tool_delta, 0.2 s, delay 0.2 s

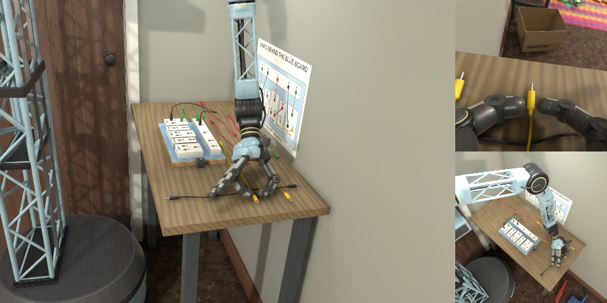R 130 604 942, 12 70 -70, -94 -14 -30, 14, tips 0 -20 157, 30 122 159, 0 17 160, -30 122 159. Camera 616, 4 44 90, 100 -8 0

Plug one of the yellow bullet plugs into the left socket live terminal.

R499499501500500500500t500500500i500503497m500499500r500503498
